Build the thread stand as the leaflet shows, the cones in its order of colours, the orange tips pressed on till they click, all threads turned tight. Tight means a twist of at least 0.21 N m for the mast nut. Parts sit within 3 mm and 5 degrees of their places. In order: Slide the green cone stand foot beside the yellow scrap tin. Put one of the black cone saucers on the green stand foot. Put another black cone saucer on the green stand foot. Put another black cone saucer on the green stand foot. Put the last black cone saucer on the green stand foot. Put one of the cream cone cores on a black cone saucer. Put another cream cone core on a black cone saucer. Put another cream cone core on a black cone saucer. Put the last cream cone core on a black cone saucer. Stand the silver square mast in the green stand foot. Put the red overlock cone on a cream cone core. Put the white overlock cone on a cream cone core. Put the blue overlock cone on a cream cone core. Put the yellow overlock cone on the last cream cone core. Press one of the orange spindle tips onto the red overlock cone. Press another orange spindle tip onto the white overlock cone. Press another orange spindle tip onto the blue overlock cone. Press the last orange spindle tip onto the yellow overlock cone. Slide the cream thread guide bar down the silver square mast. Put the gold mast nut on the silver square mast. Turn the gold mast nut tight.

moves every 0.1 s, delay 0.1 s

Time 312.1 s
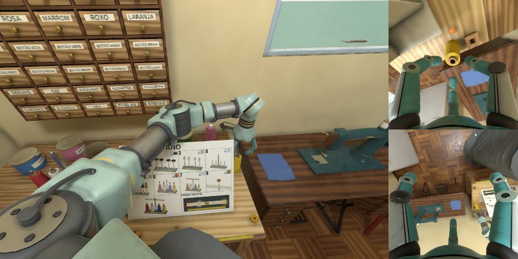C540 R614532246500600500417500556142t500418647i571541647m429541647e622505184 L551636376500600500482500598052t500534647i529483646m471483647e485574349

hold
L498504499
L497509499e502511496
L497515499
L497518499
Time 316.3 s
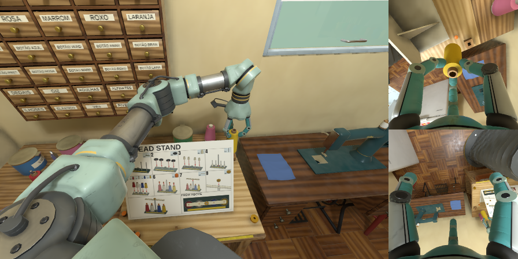C540 R614532246500600500417500556142t500418647i571541647m429541647e622505184 L537607375500600500482500598032t500522646i521488646m477486646e470557354

L427496493
L427500492
L428500493
L428500492
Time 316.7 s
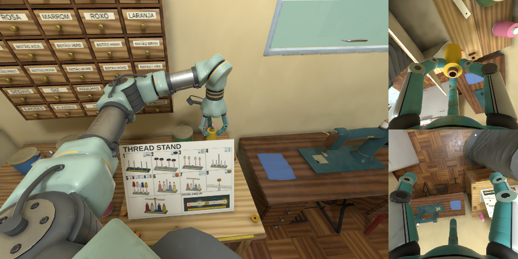C540 R614532246500600500417500556142t500418647i571541647m429541647e622504184 L514604373500600500482500598032t500522646i521488646m477486646e447557354

L428500492
L428500492
L428500493
L428500492
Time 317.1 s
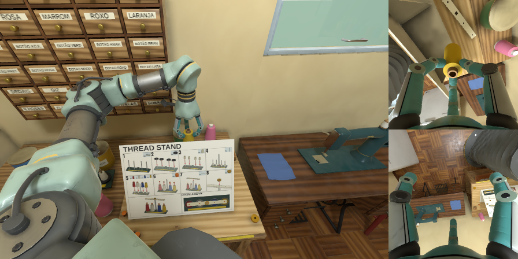C540 R614531247500600500417500556142t500418647i571541647m429541647e622504184 L491604370500600500482500598032t500522646i521488646m477486646e425557349

L428500492
L428500492500501500500
L428499492
L428499492
